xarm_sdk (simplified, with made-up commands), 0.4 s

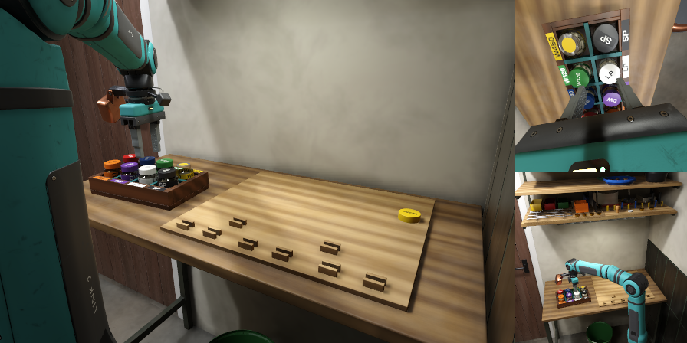R 542 339 122, 0 0 -100, -100 -9 0, 55. Camera -65 -295 331, 84 44 -31, 46 -89 -2
arm.set_servo_cartesian([541.6, 339.3, 122.2, 179.8, 0.0, -84.6])
arm.set_gripper_position(428)

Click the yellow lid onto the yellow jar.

arm.set_servo_cartesian([559.2, 230.2, 122.2, 179.9, -0.3, -84.6])
